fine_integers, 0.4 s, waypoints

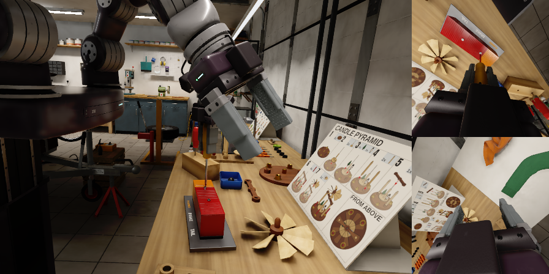R 474 -302 322, 60 -16 -78, -60 -74 -31, 84. L 403 40 205, 1 0 -100, -58 82 -1, 27. Base. Camera 388 -634 386, 1 98 -22, 100 0 5
47440,-30181,32205,-26723,11045,-9994,8432,40304,4045,20546,-9463,29842,-98,2679,0,0,0

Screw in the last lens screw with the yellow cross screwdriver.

47518,-30216,32150,-26720,11043,-9998,8432,40185,4039,20583,-21706,22705,-178,0,77,-20,5
